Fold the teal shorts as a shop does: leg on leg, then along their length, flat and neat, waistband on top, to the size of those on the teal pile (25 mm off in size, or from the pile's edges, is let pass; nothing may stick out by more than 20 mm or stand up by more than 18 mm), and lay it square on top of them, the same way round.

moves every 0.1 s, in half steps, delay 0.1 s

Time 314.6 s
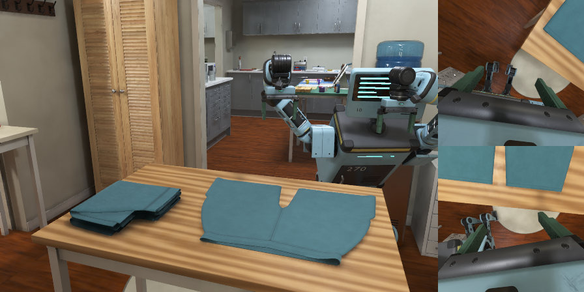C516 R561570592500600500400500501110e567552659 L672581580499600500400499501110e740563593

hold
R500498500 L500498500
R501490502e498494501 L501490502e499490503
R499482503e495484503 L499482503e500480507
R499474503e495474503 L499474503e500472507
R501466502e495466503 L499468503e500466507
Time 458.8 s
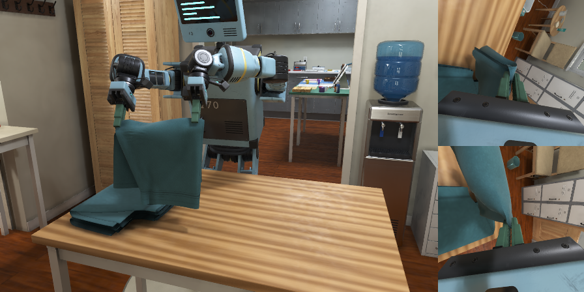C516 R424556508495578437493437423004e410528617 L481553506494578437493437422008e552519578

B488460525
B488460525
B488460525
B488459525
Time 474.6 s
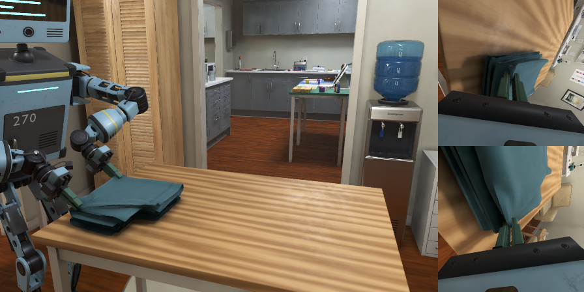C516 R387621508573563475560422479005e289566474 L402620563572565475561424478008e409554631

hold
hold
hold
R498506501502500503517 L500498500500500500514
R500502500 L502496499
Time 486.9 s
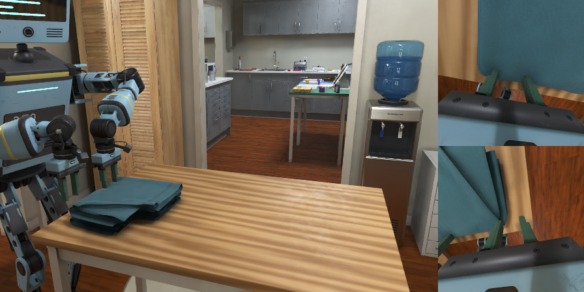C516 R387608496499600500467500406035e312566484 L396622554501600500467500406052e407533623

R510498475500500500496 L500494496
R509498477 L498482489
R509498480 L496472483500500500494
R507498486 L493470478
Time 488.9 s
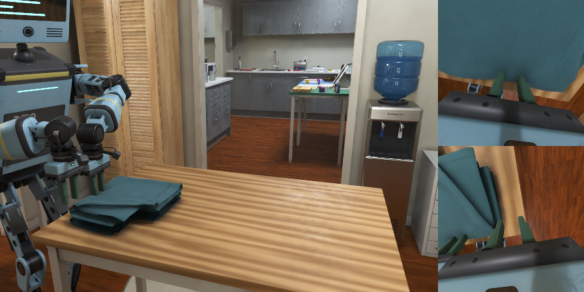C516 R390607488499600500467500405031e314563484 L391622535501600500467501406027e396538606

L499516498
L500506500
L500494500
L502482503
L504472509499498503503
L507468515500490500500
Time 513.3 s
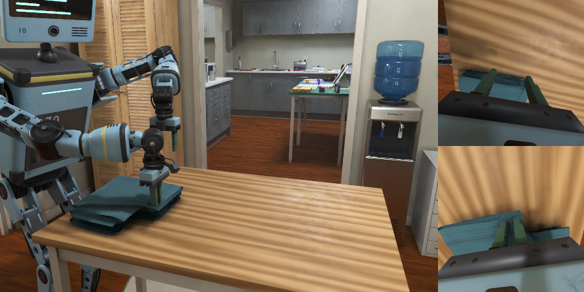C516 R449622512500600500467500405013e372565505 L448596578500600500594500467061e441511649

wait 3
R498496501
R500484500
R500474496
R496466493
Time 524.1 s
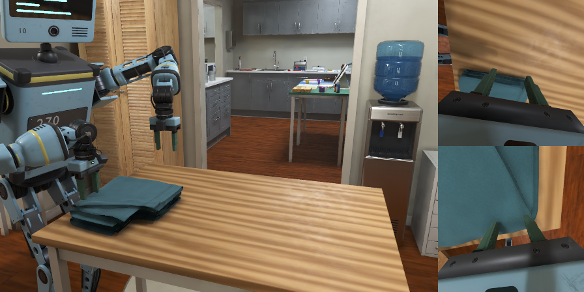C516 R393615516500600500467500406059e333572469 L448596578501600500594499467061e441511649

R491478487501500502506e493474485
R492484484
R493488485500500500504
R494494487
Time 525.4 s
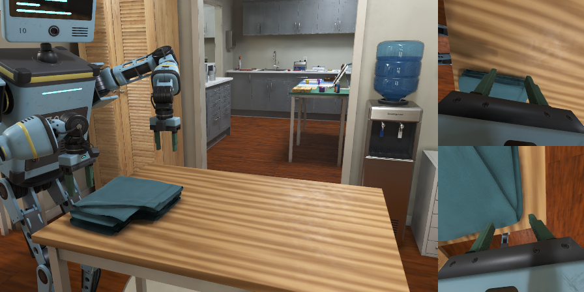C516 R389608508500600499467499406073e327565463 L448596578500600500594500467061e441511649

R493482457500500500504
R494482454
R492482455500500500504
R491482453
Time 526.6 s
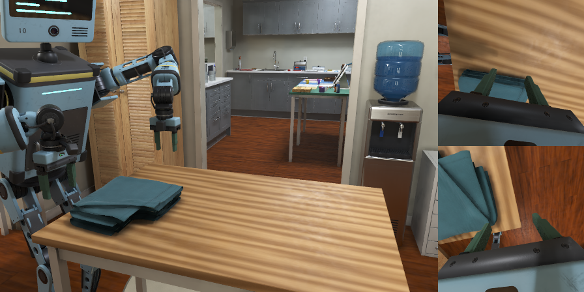C516 R385598484500600500466500406087e314558457 L448596578500600500594500467061e441511649

hold
hold
hold
hold
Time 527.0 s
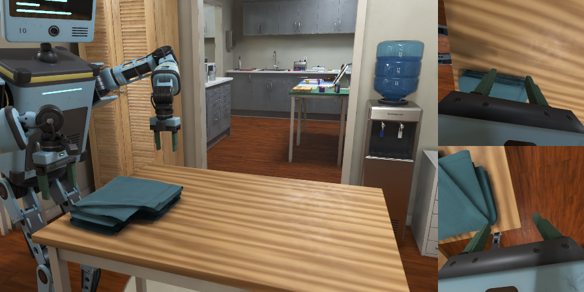C516 R385599484500600500466500406090e314558457 L448596578500600500594500467061e441511649

hold
hold
hold
hold
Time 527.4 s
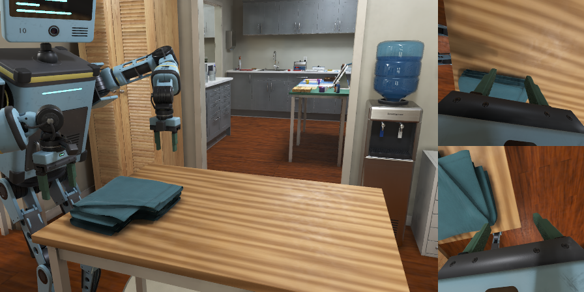C516 R385599484500600500466500406090e314558457 L448596578500600500594500467061e441511649

done
